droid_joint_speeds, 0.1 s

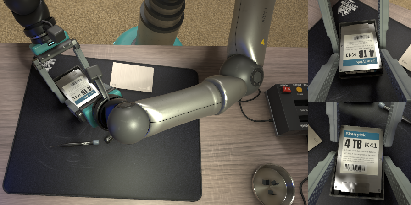R joints 63 34 -79 95 -93 48 -28, 438 50 23, 12 67 -73, 98 -18 0, 77. L joints 49 36 -43 79 94 -88 109, 444 85 45, -12 -66 -74, -98 18 -1, 69. Torso joints 131. Camera 584 301 632, -38 -13 -92, -63 76 16

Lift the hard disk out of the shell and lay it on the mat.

[0.00, 0.00, 0.00, 0.00, 0.00, 0.00, 0.00, 0.15, 0.00, 0.00, 0.00, 0.00, 0.00, 0.00, 0.00, 0.26, 0.000]
